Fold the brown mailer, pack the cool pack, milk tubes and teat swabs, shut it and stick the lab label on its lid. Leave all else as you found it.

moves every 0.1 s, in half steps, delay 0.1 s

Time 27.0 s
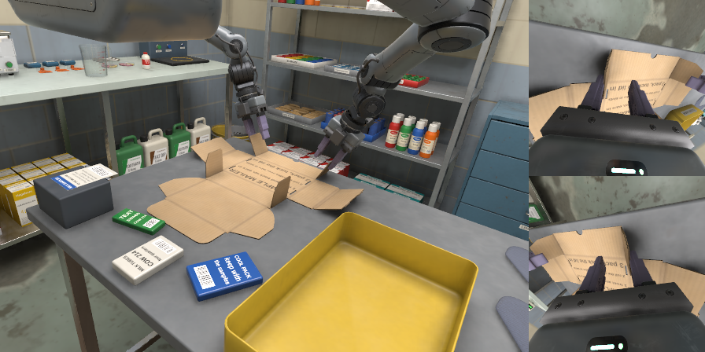C526 R546599476466591525572542445044e570498393 L504599508533591474572458445044e417499509

R456506531e478508531 L544504467
R458520529 L542518469
R462530528 L536530472
R473536520 L525536480
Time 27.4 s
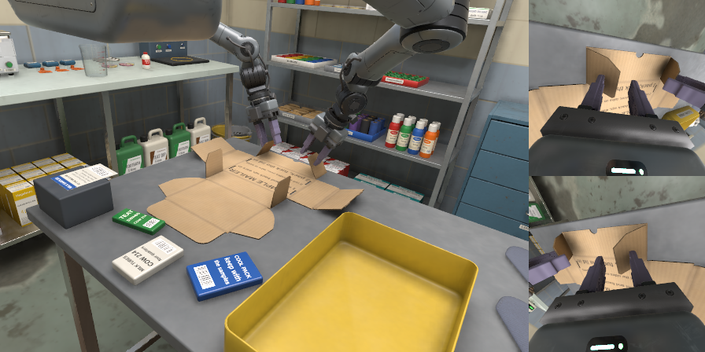C526 R537602483466591525572542445044e564501400 L513602501533591474572458445044e426502506

R483536513 L517536487
R489530507 L511530493
R494516504 L506518494
R494480504 L504480496502500500500
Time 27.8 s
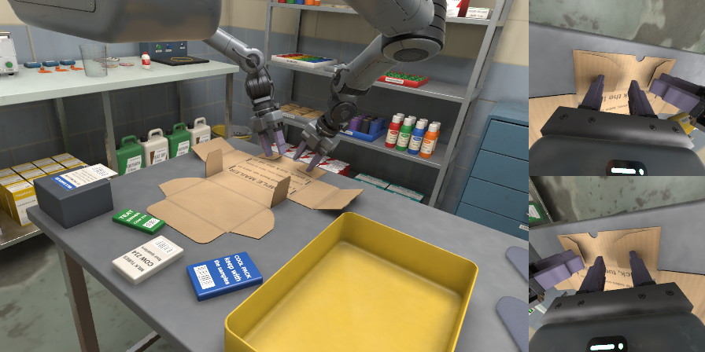C526 R535607485466591525572542445044e561505403 L515608499533591474572458445044e429505504

R492448503500500500500 L506444494502500502500
R496424504498500498500 L506422496502500502500e489452519
R502420504496504496540 L504424496502496504538e491452517
R508446499486524493540 L491452485495476512500
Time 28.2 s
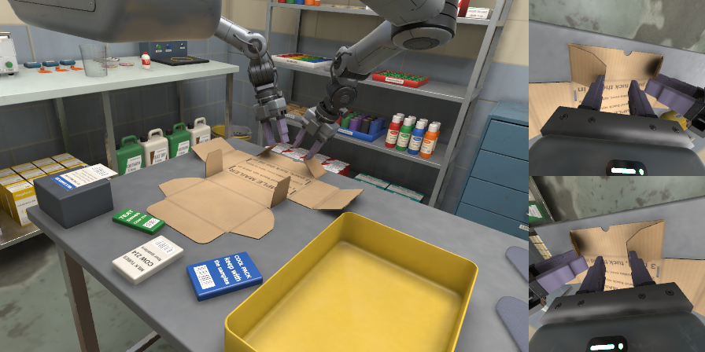C526 R534595485468592524573540444044e564499402 L516595498532592476573460444044e428499506

R513476491474546494540 L482484471487452517500
R521492485466572494540 L469500456480428523500
R531494484462590493500 L466502446476412524500
R537498482466596492500 L476508440474408524500
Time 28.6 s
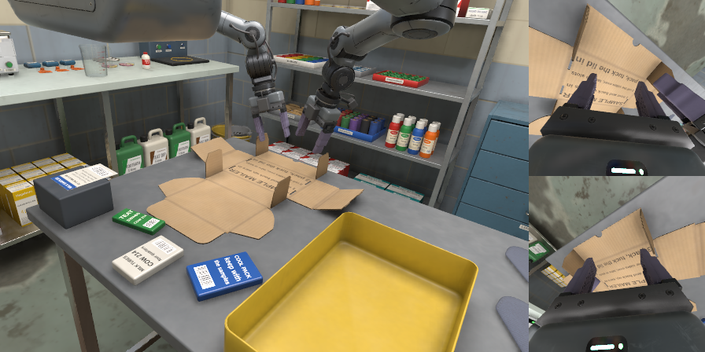C526 R539590483482597514535519408084e563496405 L511591489528594479595470493082e422501508

R535504480475594490500 L492518433472410522500e497540486
R540508475479598491500 L515534419472408522500e520550475
R542508475481600491500e494508506 L532546408473408520500e535562462
R536508478487584491500 L535542420477422516500
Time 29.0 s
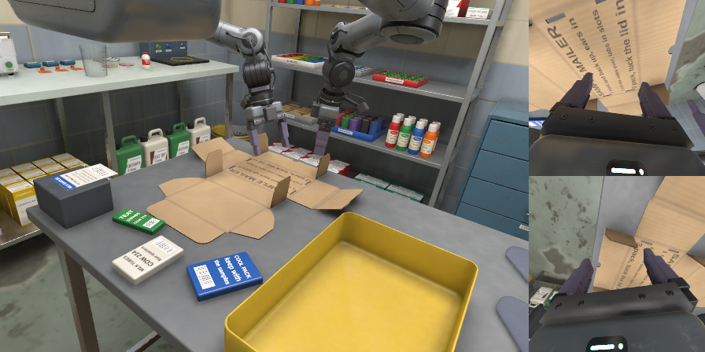C526 R547591478496600504464502407090e561498407 L513598472527594479579491561082e425512502

R523506487490560493500 L526532444483444511500
R510504495494532496500 L514518473492472505500
L505506492498492502500
R500500500500500500500
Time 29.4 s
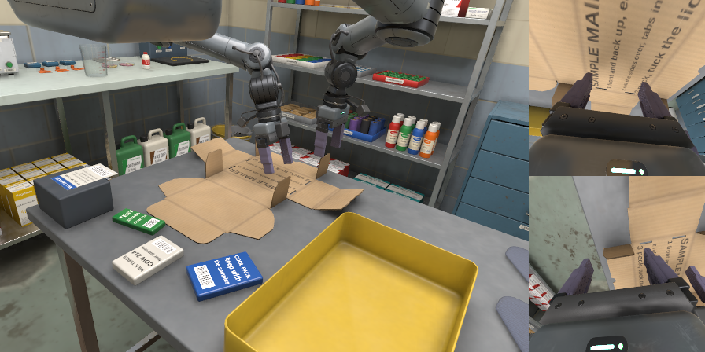C526 R550592476500600500439500421090e559499408 L516602464527594479561500579082e428518497

R500500500 L500500500
R500506500 L502504496
R500542498 L517528487
R498578494 L529548480
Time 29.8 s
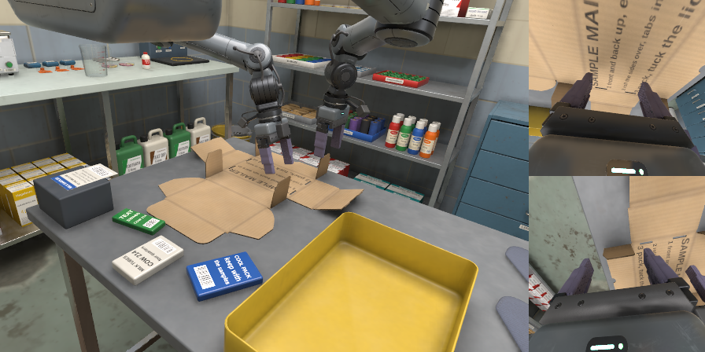C526 R550593476500600500439500421090e559499408 L517603464527594479561500579082e429518497

R497578490 L521544481
R496556494 L506528494
R498528502 L500516504
R498508500 L500514502
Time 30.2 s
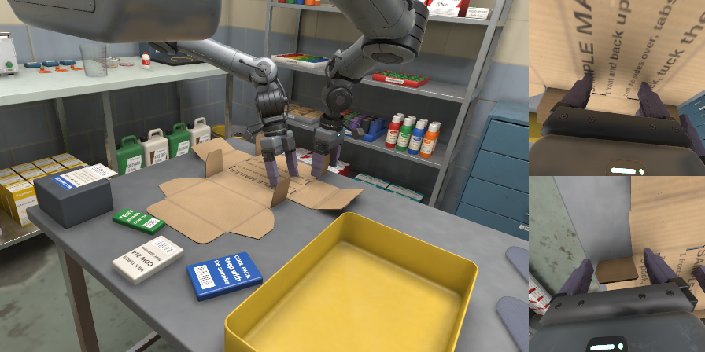C526 R549608475500600500439500420090e554507409 L521611461527594479561500579081e434522493

R497492492
R493482485
R491476487
R493474487
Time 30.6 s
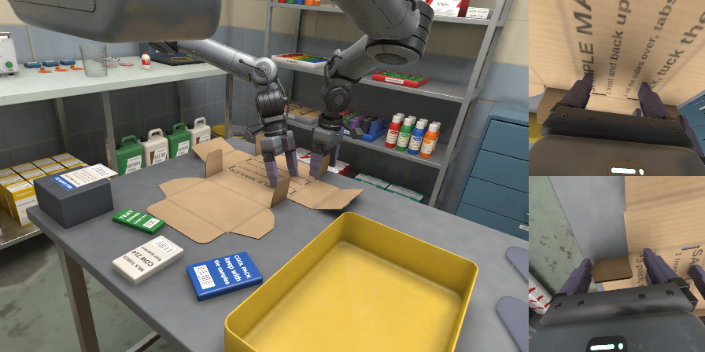C526 R548605473500600501439501421091e558506406 L521611461527594479561500579081e434522493

R487472483
R484470475
R478472470
R474476464e521480483
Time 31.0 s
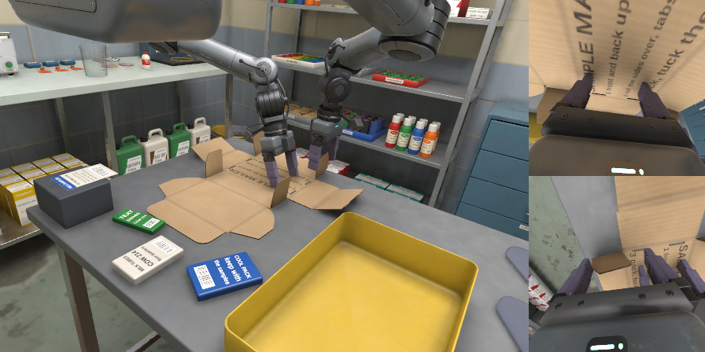C526 R546598470501600502439502421092e562504402 L521611461527594479561500579081e434522493

R473482460e521472487
R471486458e519474489
R469494456e515480491
R467500454496500504472e513490487
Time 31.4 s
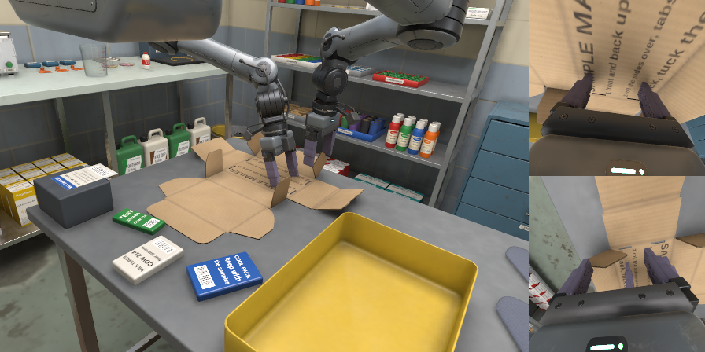C526 R540593463501600502439503421092e567498399 L521611461527594479561500579081e434522493

R471510454
R473520458
R474524462
R476526466
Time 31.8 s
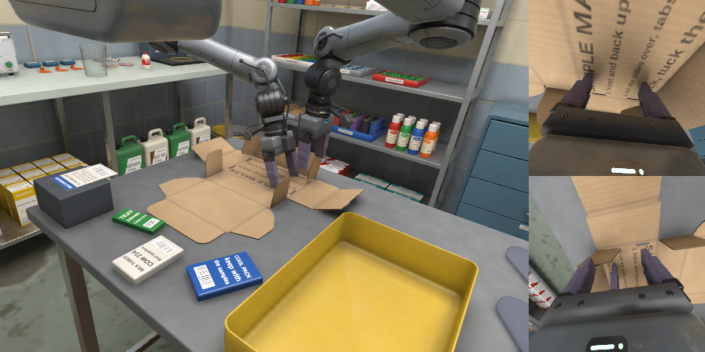C526 R535594456501600503439503421067e569499395 L521611461527594479561500579081e434522493

R483522479492500503500
R489518491
R494516496494500504500
R494516496
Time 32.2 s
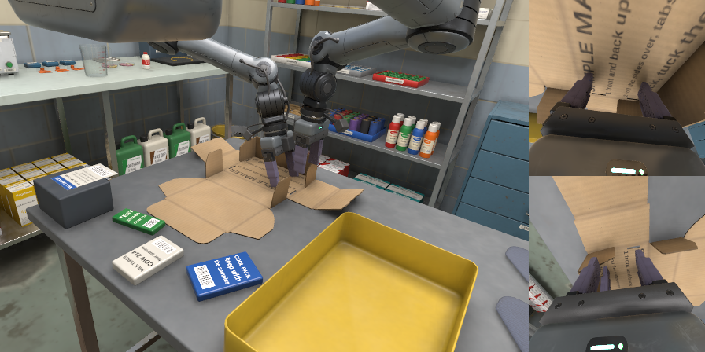C526 R533596454501600501439501421064e568500395 L521611461527594479561500579081e434522493

hold
hold
L496482506
L493450512
L491418521
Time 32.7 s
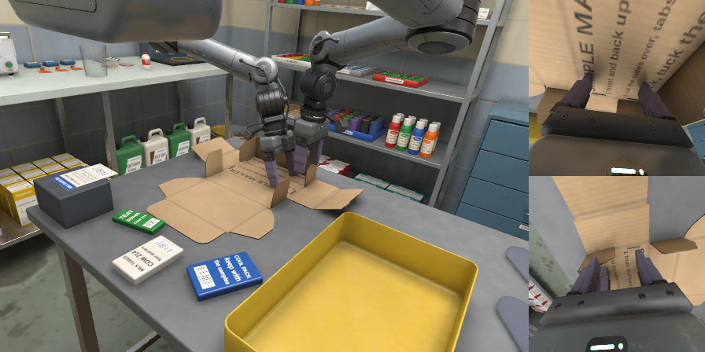C526 R533596454500600501439501421063e568500395 L520608462527594479561500579082e432520495

L492408534
L507424547e502452526
L524454554
L531492540502500500500
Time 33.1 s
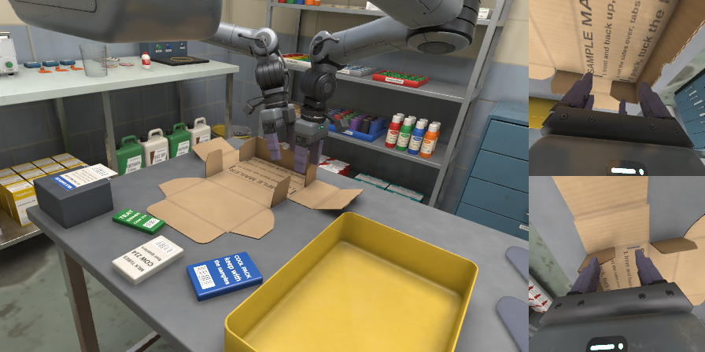C526 R533596454500600501439501421063e568500395 L521591470527594479561500579082e432511500

L529526518504498498500
L520556497504498496500
L511574487506498494500
L503574482506496496500
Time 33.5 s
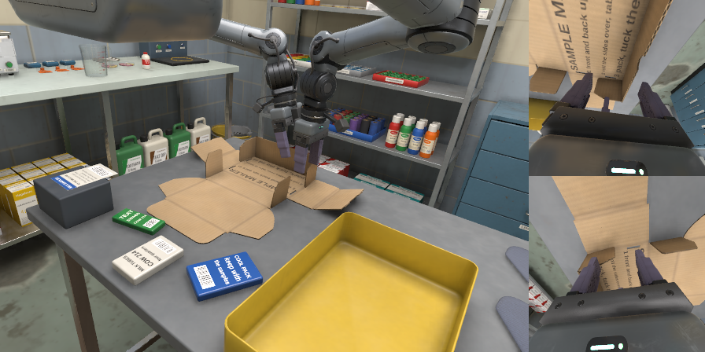C526 R533596454500600501439501421063e568500395 L527596474529594481560498580082e436513497

L497564484504498496500
L497546490
R494512494496498504527 L494530496
R491490485498498502500e506478502 L496518500
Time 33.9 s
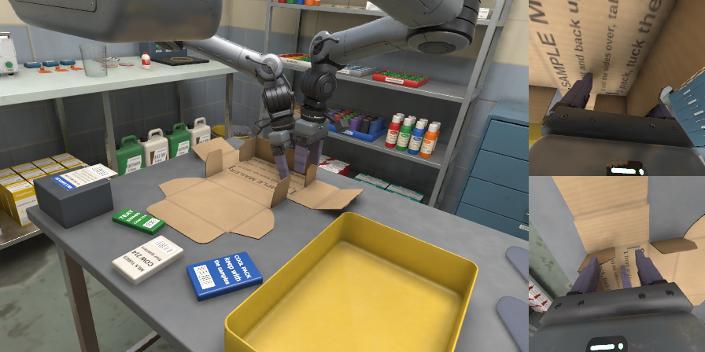C526 R533596454500600501439501421064e568500395 L528610470531594484559494580082e436520493

R482470469e516456497 L496518500
R460474441e516460493
R438492414e513486485
R430504407500500500500e507506484
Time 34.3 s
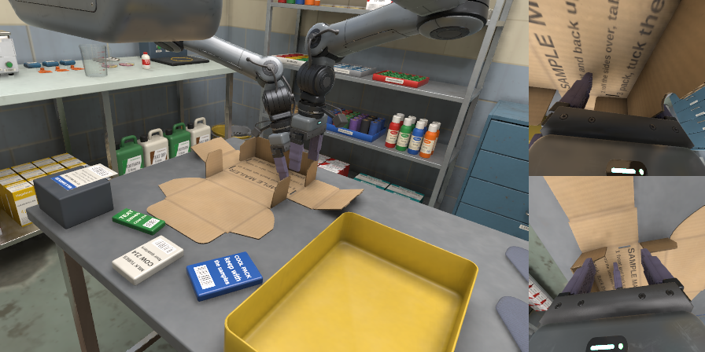C526 R527591445500600500439500421090e571493393 L528610471531594483560495580083e437520492

R439504420
R465502454
hold
R498500500
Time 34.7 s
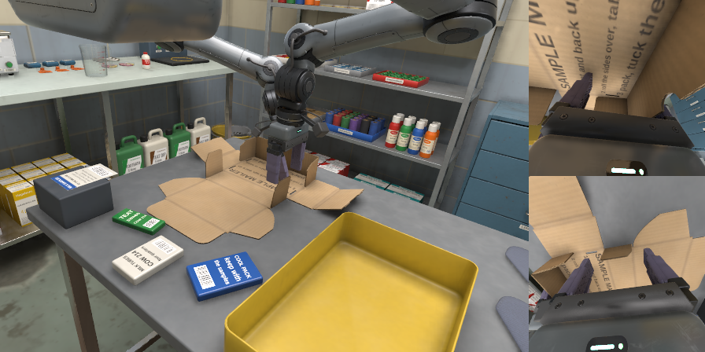C526 R516592431500600501439501421090e572495392 L528610470531594482560496580083e437520492

R498500500
R498508500
R500544502
R500578504
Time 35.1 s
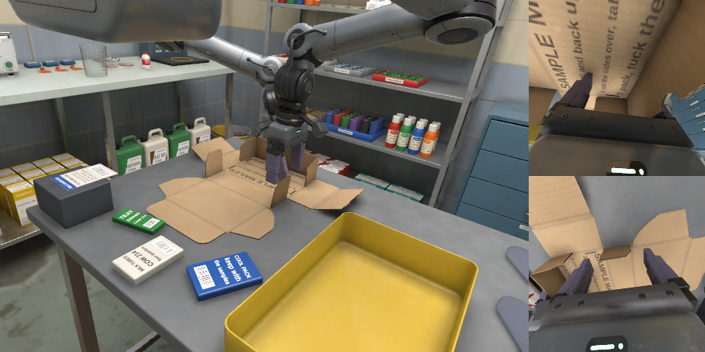C526 R516593432500600501439501421090e571498392 L528610470531594482560496580083e437520492

R502576504
R504556504
R505522508
R507492511
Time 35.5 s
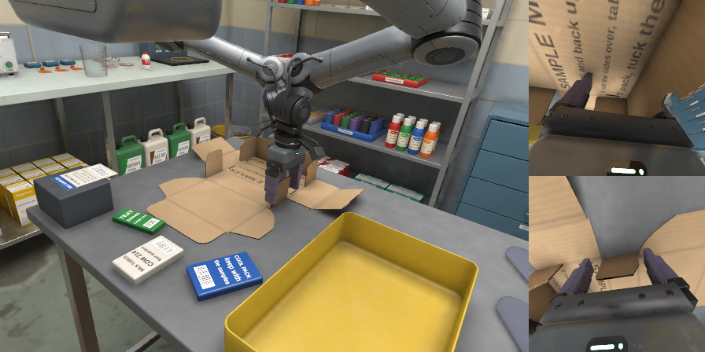C526 R517608433500600500439500421090e568504392 L528610470531594482560496580083e437520492

R509478513
R509476511
R511470515e506474506
R517466521500500500500
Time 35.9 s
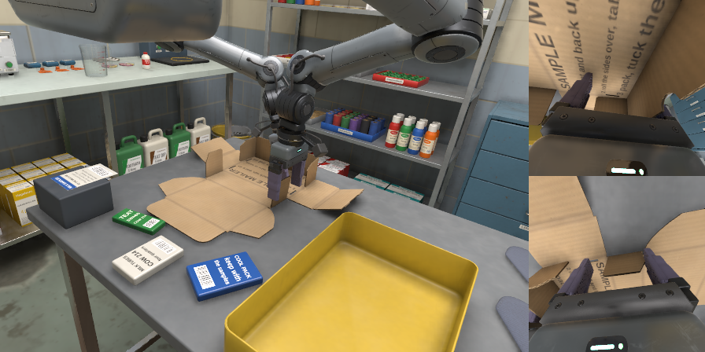C526 R519603435499600500439500420092e570501392 L528610470531594482560496580083e437520492

R520468529
R524472534
R528476536
R532482538
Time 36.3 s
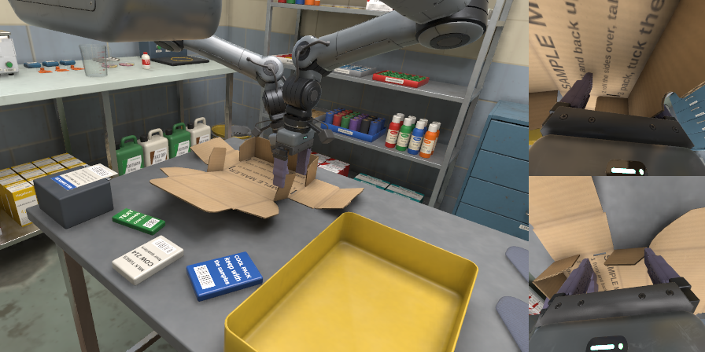C526 R522596440498600499440498420093e570496394 L528610471531594483559495580082e437520492

R531488540
R529496542504500496472
R528506538
R526518534
